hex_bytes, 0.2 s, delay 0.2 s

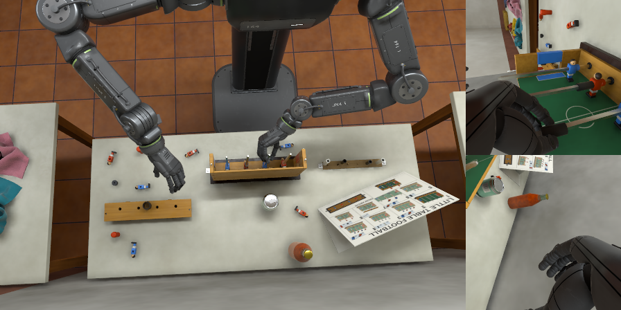R -187 959 138, -26 82 -51, 89 -1 -46, 51, tips 12 8 104, 18 71 105, 3 71 105, -10 71 103, -23 73 92. L 112 1119 234, 3 66 -75, 100 1 5, 6, tips 13 -29 104, 18 -50 105, 3 -46 106, -10 -42 102, -24 -44 92. Base. Camera 1946, 0 98 21, 100 0 0

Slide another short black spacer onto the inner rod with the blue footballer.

8008008008008008005EC8008008008008008008008008008008008008008008009257F98E7800800800FFF8008008008007F380D800800800800800800800800800800800800
